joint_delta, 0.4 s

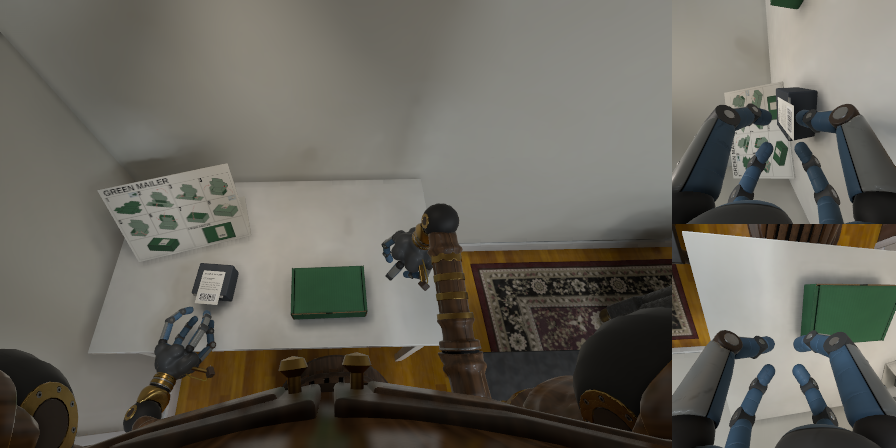R joints -13 -11 14 112 13 -101 -43, 451 -216 207, 1 17 -99, 71 69 12, 45, tips 0 -32 179, 32 0 179, 0 32 179, -33 0 179. L joints 13 -27 32 76 105 -61 -76, 348 406 114, 92 -24 -31, -39 -64 -66, 55, tips 0 37 179, 38 0 179, 0 -37 179, -37 0 179. Torso joints 714. Base. Camera 96 -3 1140, 48 -3 -88, -6 -100 0

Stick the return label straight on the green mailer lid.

R500499499501500500501499t500500501i500500499m500500500r500500500 L505523523459525465474499t500500500i500500500m500500500r500500500 B500500500
